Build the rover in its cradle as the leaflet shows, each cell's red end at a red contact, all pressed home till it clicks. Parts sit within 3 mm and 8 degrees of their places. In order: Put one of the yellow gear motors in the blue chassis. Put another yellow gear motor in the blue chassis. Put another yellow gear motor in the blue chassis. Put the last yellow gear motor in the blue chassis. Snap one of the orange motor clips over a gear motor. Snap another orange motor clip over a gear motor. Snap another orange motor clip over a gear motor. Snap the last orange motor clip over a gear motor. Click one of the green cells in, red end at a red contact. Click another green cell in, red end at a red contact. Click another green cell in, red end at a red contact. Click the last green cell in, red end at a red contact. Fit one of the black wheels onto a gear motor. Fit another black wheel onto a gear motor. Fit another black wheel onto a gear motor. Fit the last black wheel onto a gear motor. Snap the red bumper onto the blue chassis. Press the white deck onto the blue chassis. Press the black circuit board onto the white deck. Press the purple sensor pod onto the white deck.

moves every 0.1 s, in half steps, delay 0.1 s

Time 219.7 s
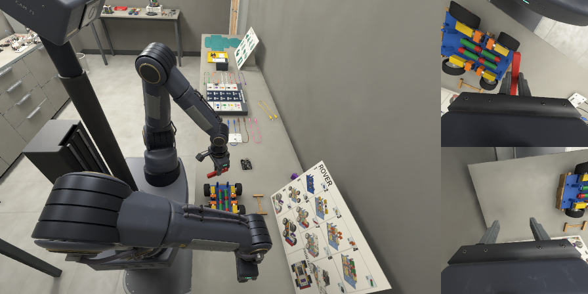C546 R526670291500600500496500600066e463566279 L508686388500600501453499588014e460564389

L518488387498526500500
L516488389498526500500
L516486389498528500500
L516488391498528500500
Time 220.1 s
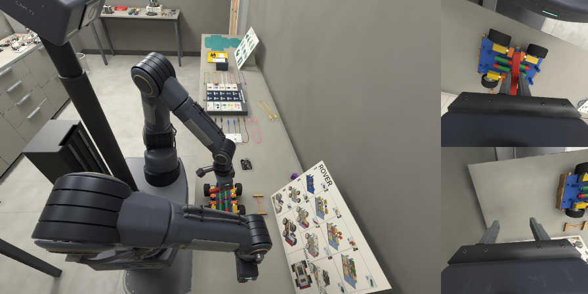C546 R526670291500600500496500600066e463566279 L512683361500600500473500596014e460567379

L516496397498526500500
L513522413498524500500e519530441
L509548438498520500500e527534443
L504550470e526528463
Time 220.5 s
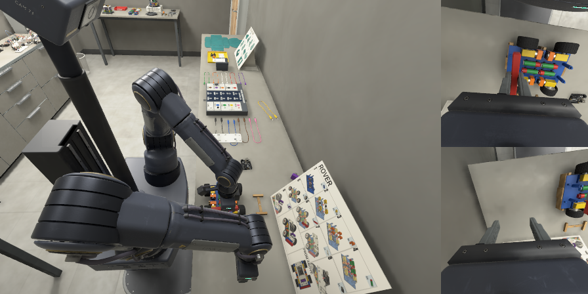C546 R526670291500600500496500600066e463566279 L515685341500600500491500600014e463572368

L500536494e519516483
L500518502500500498500e510506495
Le504502498
hold
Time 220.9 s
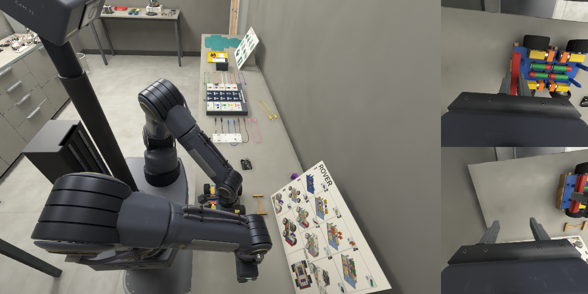C546 R526670291500600500496500600066e463566279 L516692338500600500494500600014e467576362

hold
hold
L498498504
L498498506
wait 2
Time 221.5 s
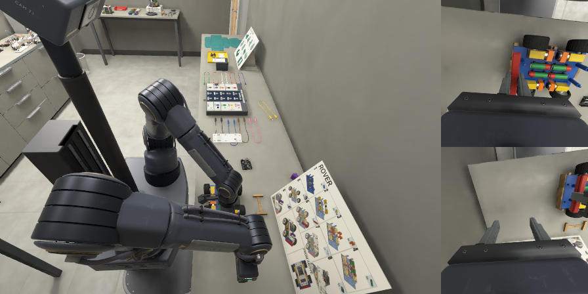C546 R526670291500600500496500600066e463566279 L516692339500600500494500600014e467576362

hold
L498508502
L498516502
L498528502
L498532500
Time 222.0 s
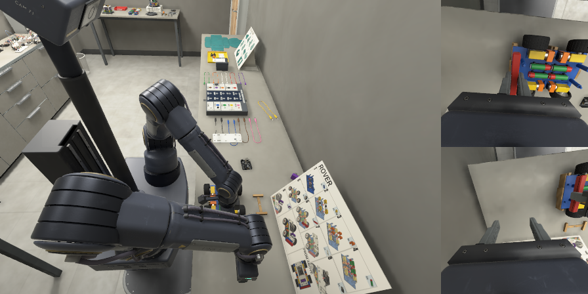C546 R526670291500600500496500600066e463566279 L516694339500600500494500600014e468577362

L498530500
L498522502
L498514502
L498510502
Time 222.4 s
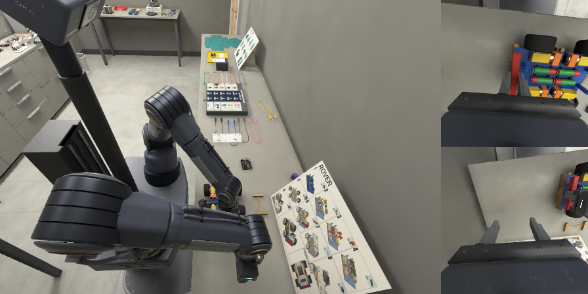C546 R526670291500600500496500600066e463566279 L516700339500600500494500600014e472580359

L498510502
L498510502
L498506502
hold
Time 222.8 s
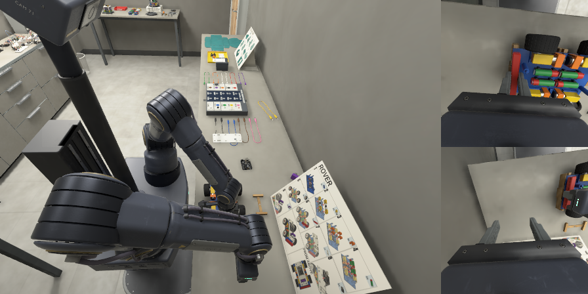C546 R526670291500600500496500600066e463566279 L516702339500600500494500600014e473581358

hold
hold
L498504502
L498508502
L498512502
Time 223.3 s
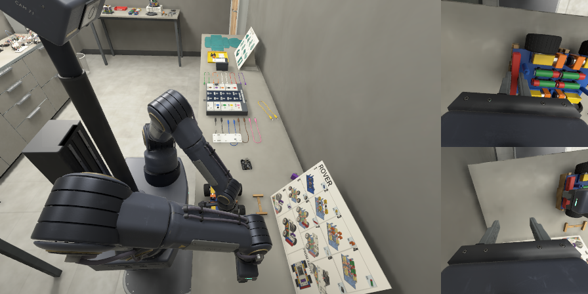C546 R526670291500600500496500600066e463566279 L516703339500600500494500600014e473582358

L498516502
L498524502500502500500
L498528502
L498528502
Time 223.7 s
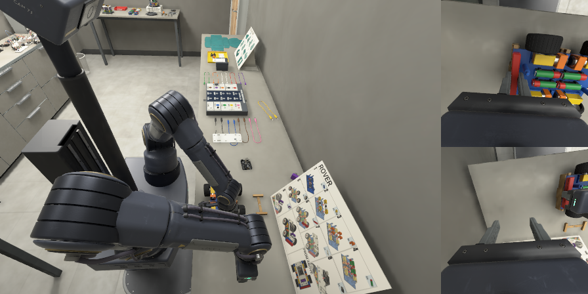C546 R526670291500600500496500600066e463566279 L516704339500600500494500600014e474582358

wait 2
L498518502
L498508502
L498504502
L498502502500500500510
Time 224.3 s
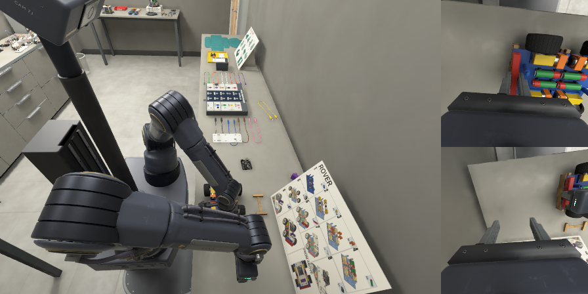C546 R526670291500600500496500600066e463566279 L516704339500600500494500600014e474582358

L498500502500500500508
hold
hold
hold
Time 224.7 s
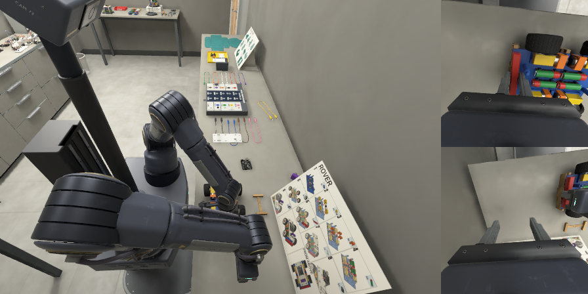C546 R526670291500600500496500600066e463566279 L516704339500600500494500600024e474582358

hold
L498496502
L498486502
L498472502
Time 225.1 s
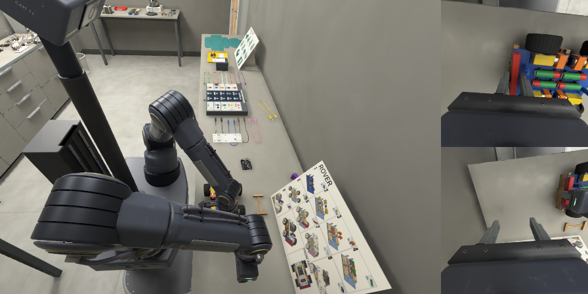C546 R526670291500600500496500600066e463566279 L516704339500600500494500600022e474582358

L498448502
L500430506500500500511
L500426530e464462542
L501434560500502500524e471462554
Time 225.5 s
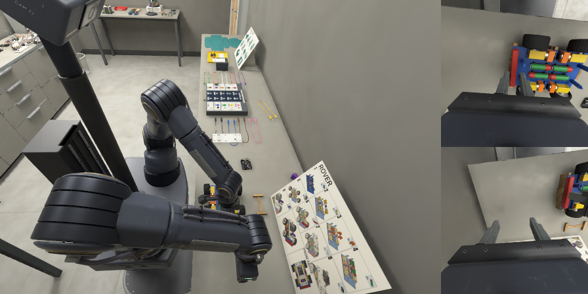C546 R526670291500600500496500600066e463566279 L516692340500600500494500600022e469577362

L501460588
L502488602500500500514
L504500610
L504502612500500500512
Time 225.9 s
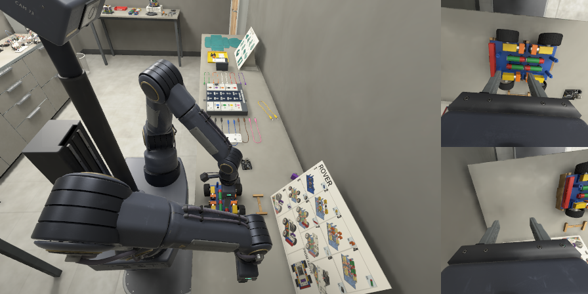C546 R526670291500600500496500600066e463566279 L517685355500600500495500600057e466570375

L502502610
L502502610502500500513
L502500608
L502500610502500500512e507494552
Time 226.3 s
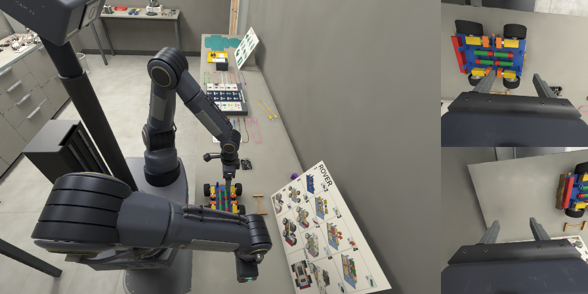C546 R526670291500600500496500600066e463566279 L518685382500600500495500600082e468567389

L502502608e507496550
L502502608500500498503e509498553
L504502610e509500555
L504500610e509504551
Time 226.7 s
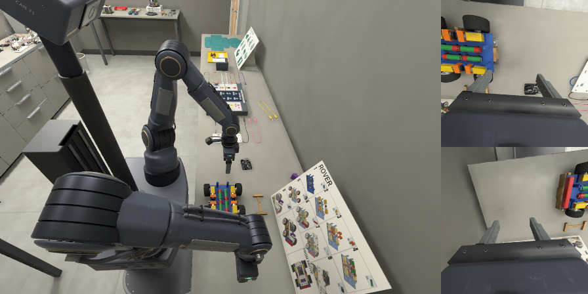C546 R526670291500600500496500600066e463566279 L518686405501600499495501600097e470566401

L504500608e509506549
L502500606
L502502608
L504502606
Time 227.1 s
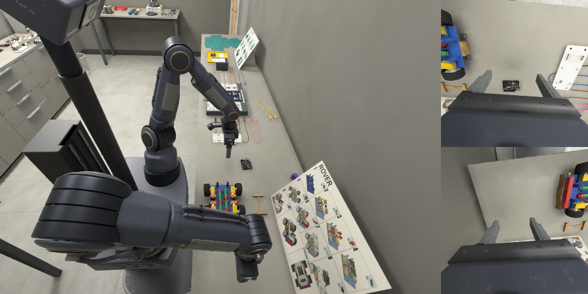C546 R526670291500600500496500600066e463566279 L519686428501600499495501600097e471566413

L504500608
L502500608
L502502608502500500500
L502502608
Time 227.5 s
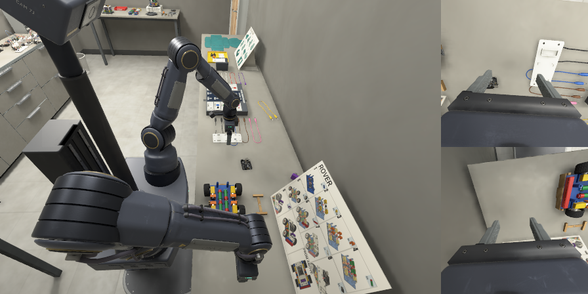C546 R526670291500600500496500600066e463566279 L520687451500600499495501600097e475569422

L504506604
L503514598
L502540576
L501560546e550542529
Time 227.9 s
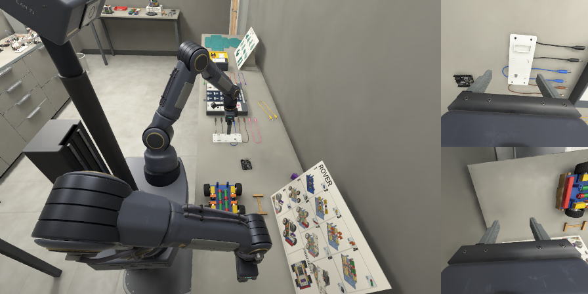C546 R526670291500600500496500600066e463566279 L521689473500600500495500600097e481575431

L499554520
L500536506
L498516498
hold
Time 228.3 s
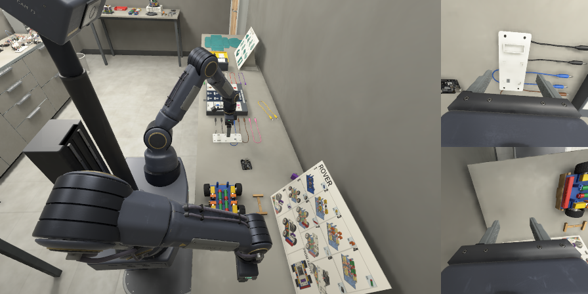C546 R526670291500600500496500600066e463566279 L521700478500600500495500600097e489582436

hold
hold
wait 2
L498498496
hold
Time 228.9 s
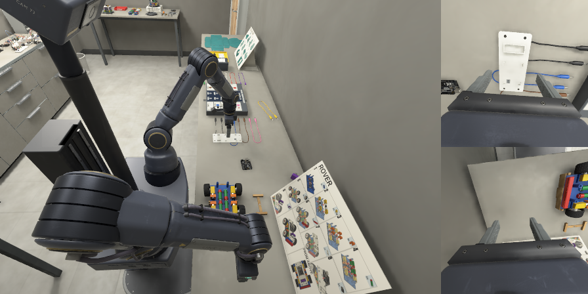C546 R526670291500600500496500600066e463566279 L521700477500600500495500600097e489582436

hold
hold
L498512498
L496526496500498500500
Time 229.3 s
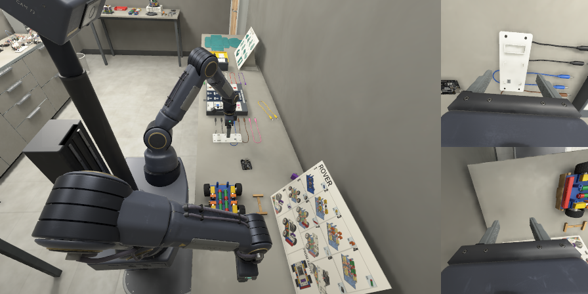C546 R526670291500600500496500600066e463566279 L521700477500600500495500600097e489582436

L496546494
L496558494
L496554496
L498536498
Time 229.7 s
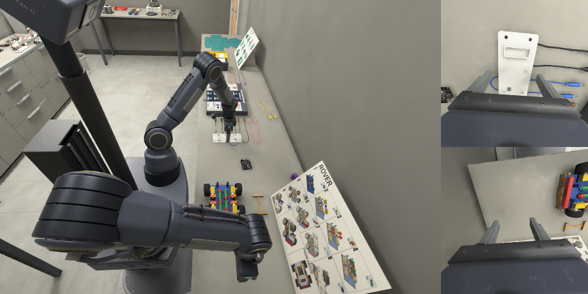C546 R526670291500600500496500600066e463566279 L521711476500600500494500600097e494587439

L498516500
hold
hold
L500498498500500500460
L500498498500500500460
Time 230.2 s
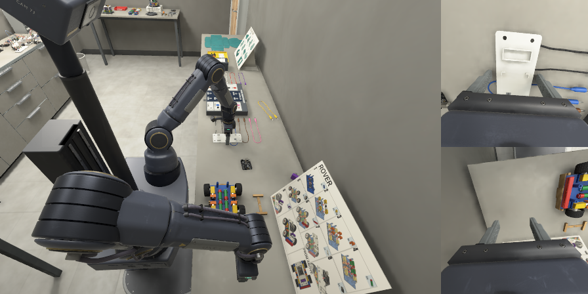C546 R526670291500600500496500600066e463566279 L521714476500600500494500600097e496590441

L498498500500500500460
hold
hold
L498500498500500500460
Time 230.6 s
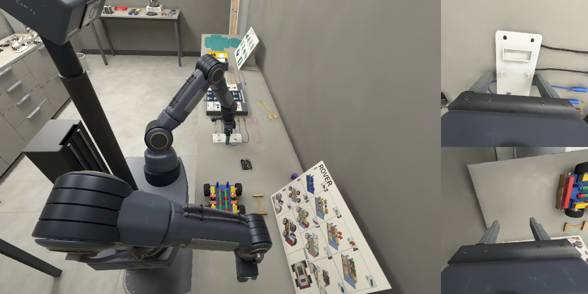C546 R526670291500600500496500600066e463566279 L521714476500600500494500600085e496590441

L498500498500500500490
L498500498500500500490
L498500498500500500490
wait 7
L500488500
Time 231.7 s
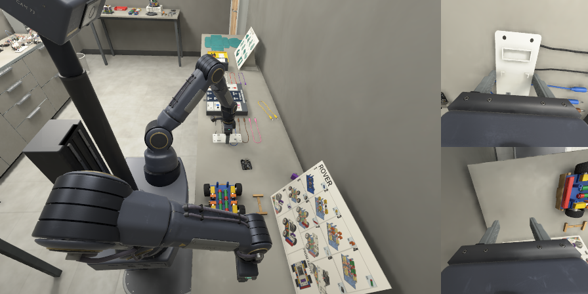C546 R526670291500600500496500600066e463566279 L521714476500600500494500600078e496590441

L500472498
L498446496500496500500
L499428486500488500500
L504434456500476500500
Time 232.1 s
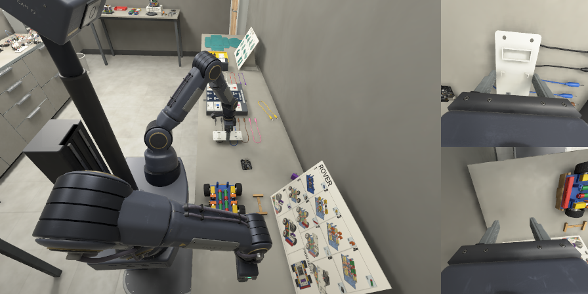C546 R526670291500600500496500600066e463566279 L521706475500600500492500600078e493586438

L508450424500464500500
L511468402500460500500e494468424
L512482398500460500500
L512488396500458500500
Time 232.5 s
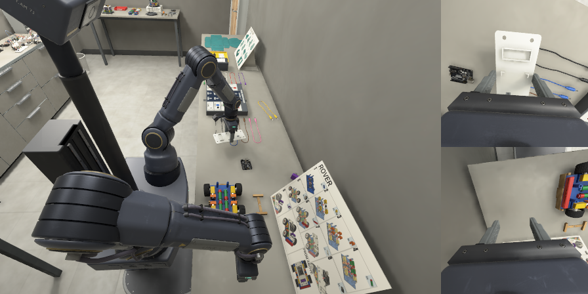C546 R526670291500600500496500600066e463566279 L523697462500600500471500596078e489577426

L510488396500458500500
L510486394498458500500
L512488396498458500500
L512488394500458500500
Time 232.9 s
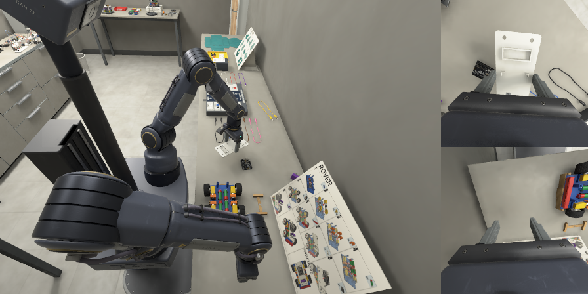C546 R526670291500600500496500600066e463566279 L526694437500600500440500580078e488574410

L512488394500458500500
L510488396498460500500e485504411
L512488394498458500500
L512486394500458500500
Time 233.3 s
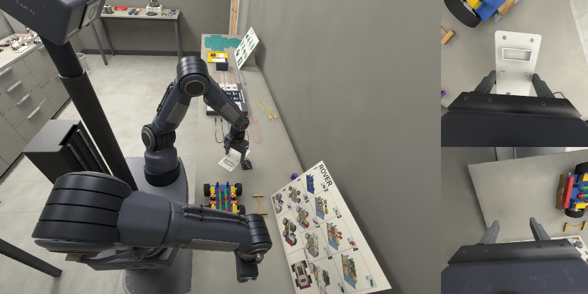C546 R526670291500600500496500600066e463566279 L528692417500600500421500561078e485573391

L512486396500458500500
L510488396498458500500
L510488398498458500500
L512488398498458500500
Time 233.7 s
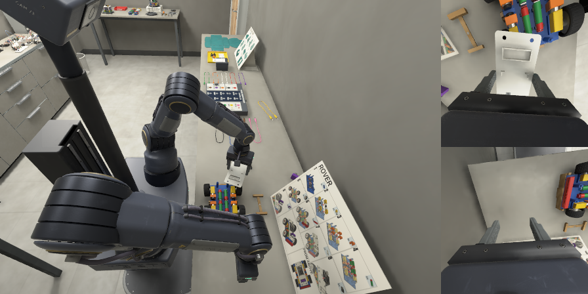C546 R526670291500600500496500600066e463566279 L531690392500600500405500530078e480576372

L512488398500460500500
L509490406500464500500
L509490418498468500500e475528447
L505492440498478498500
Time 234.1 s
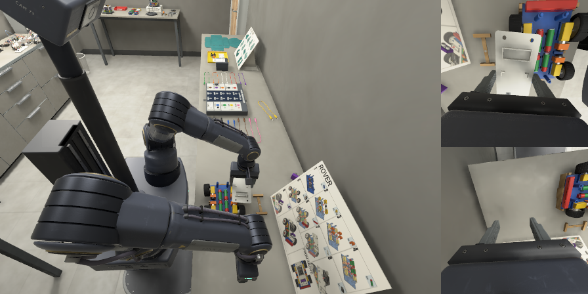C546 R526670291500600500496500600066e463566279 L534687371500600501400500502078e473582357

L504494464
L501496486498498500500
hold
hold
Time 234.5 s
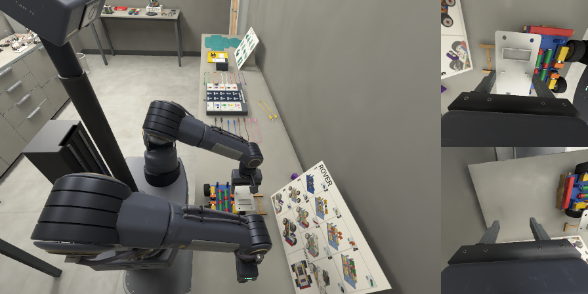C546 R526670291500600500496500600066e463566279 L535686364500600500400500495078e470585352

hold
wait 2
L498500504
hold
L498498504
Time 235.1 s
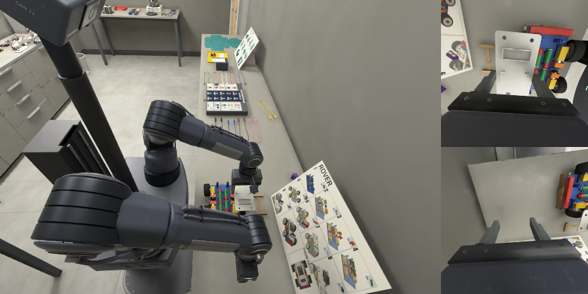C546 R526670291500600500496500600066e463566279 L535687364500600500400500495078e471585352

hold
hold
hold
L486502501
L472504498
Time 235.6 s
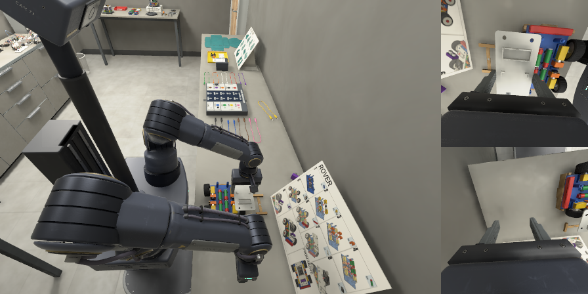C546 R526670291500600500496500600066e463566279 L535686364500600500400500495078e471585353

L448508495502500500500
L428512494
L418518493
L424520496
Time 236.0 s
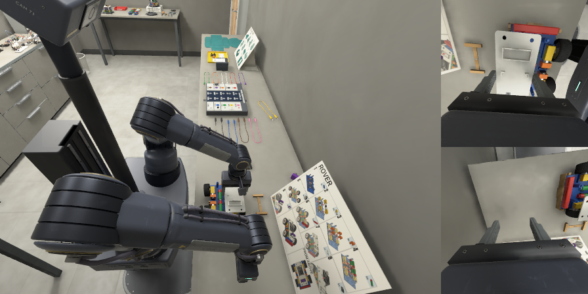C546 R526670291500600500496500600066e463566279 L523689363500600501400500495078e463583352

L452524497502500500500
L482524501e499510486
L496520502500500500500e509510488
L498514502
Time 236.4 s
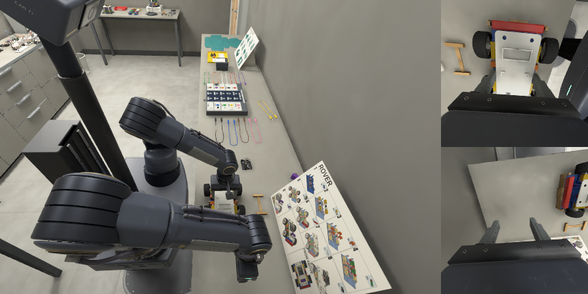C546 R526670291500600500496500600066e463566279 L515694362500600502400500495078e458582350

L498510502
L498508502
L498506502
L498504502
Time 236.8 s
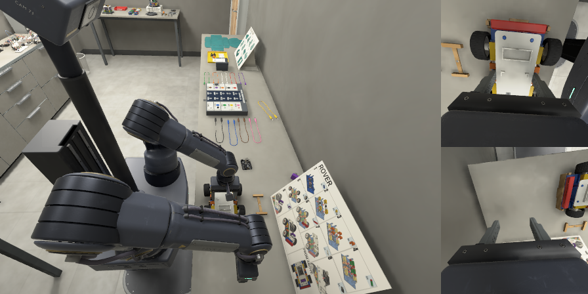C546 R526670291500600500496500600066e463566279 L515696362500600501400500495078e460583350

L498504502
hold
hold
L498502502
L498502502500500500510
L498500502500500500508
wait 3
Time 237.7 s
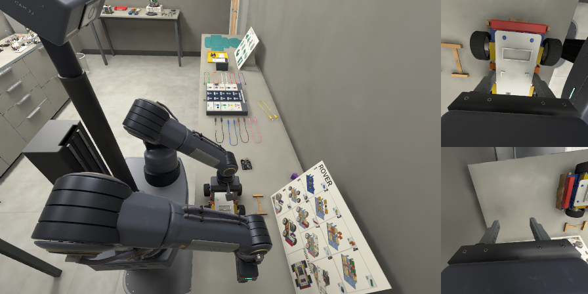C546 R526670291500600500496500600066e463566279 L515697362500600501400500495087e460583350

hold
L498498506
L497492524498500500500
L496486540496500500500
L496488532
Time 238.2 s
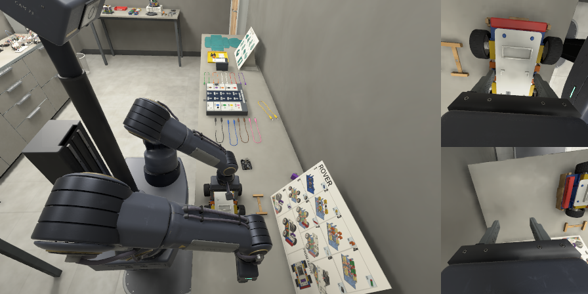C546 R526670291500600500496500600066e463566279 L515696364500600500400500495086e460582351

hold
hold
L498500500500500500473
hold
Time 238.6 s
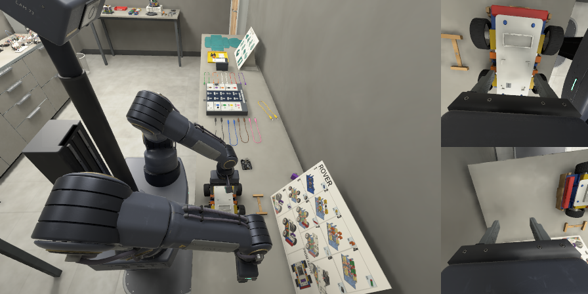C546 R526670291500600500496500600066e463566279 L514695368500600499400500495086e461580354

hold
hold
hold
hold
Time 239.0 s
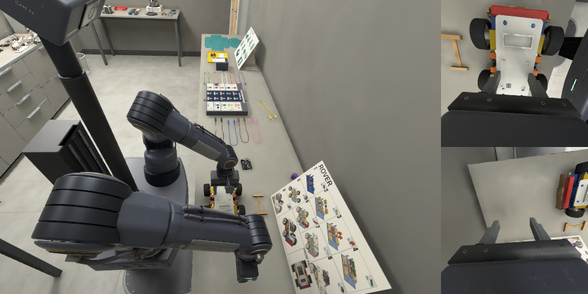C546 R526670291500600500496500600066e463566279 L514695368500600499400500495059e462580354

L498500502
L500510502
L500520502
L498522502
L498530502
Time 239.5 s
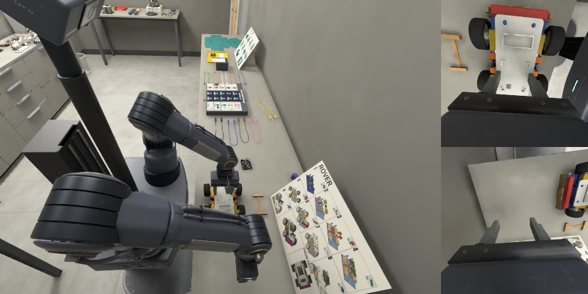C546 R526670291500600500496500600066e463566279 L514696368500600499400500495059e463581354

hold
hold
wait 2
L498518504
L498504504
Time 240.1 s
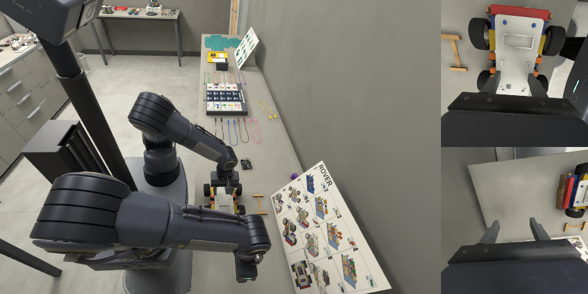C546 R526670291500600500496500600066e463566279 L514696368500600499400500495059e463581354

L500474504
L502442508500500500504e463482512
L514430531500498498500e475478521
L527444558500498500508
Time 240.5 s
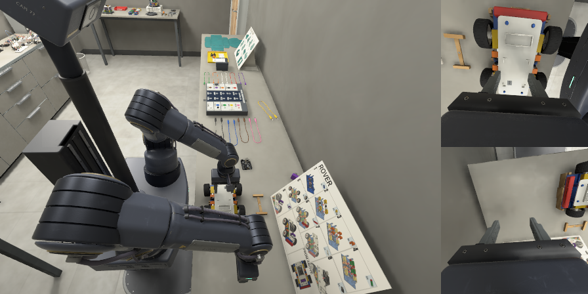C546 R526670291500600500496500600066e463566279 L515690368500600499400500495059e459579355

L542472576500498500500
L549494587500498500503
L549506591502498500500
L549506591
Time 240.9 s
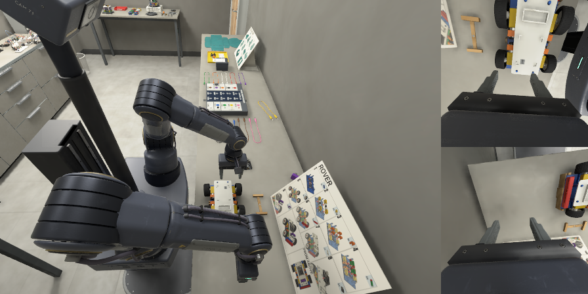C546 R526670291500600500496500600066e463566279 L523683383500600499400500493070e466576362

L549506591500498498500
L549508589500496498500
L547508589e568520538
L549508591502498500500
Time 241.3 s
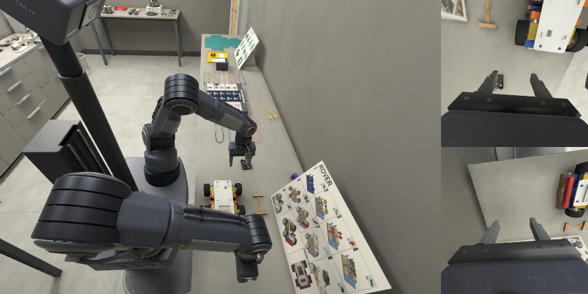C546 R526670291500600500496500600066e463566279 L534685402500600499400500491070e481577372

L547514587
L545524583500498500500
L531546560
L516560533500498498500
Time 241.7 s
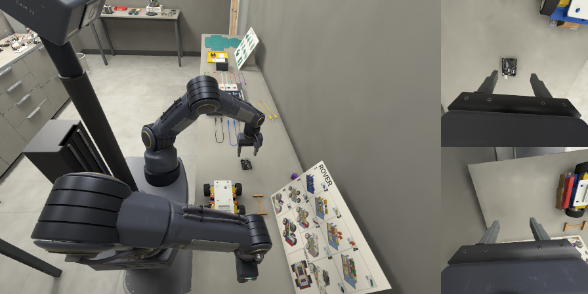C546 R526670291500600500496500600066e463566279 L545688421499600500401499490070e496583382

L505552512
L500534504
L498514500
hold
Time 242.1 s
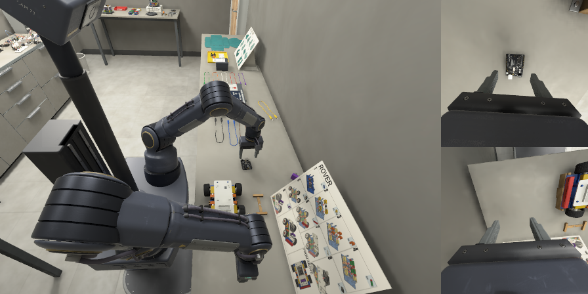C546 R526670291500600500496500600066e462566279 L547699425500600500401500489070e503588386

L498500500
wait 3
L498498500
L498498498
hold
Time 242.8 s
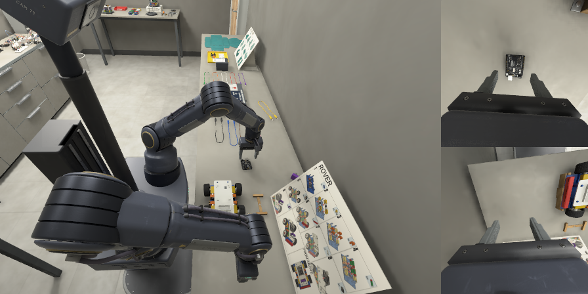C546 R526670291500600500496500600066e463566279 L547700425500600500401500489070e503589386

hold
hold
L500512500
L500530500500498500500
L498550500
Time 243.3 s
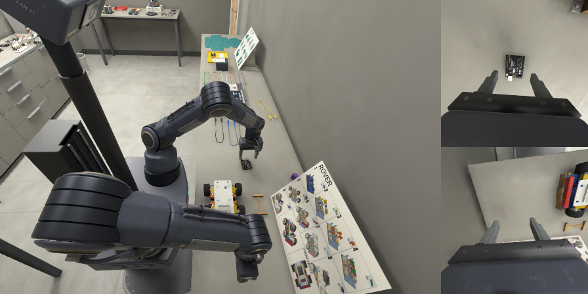C546 R526670291500600500496500600066e463566279 L547701425500600500401500489070e504589386

L498562498500498500500
L498556500
L498538500e520526499
L498518500
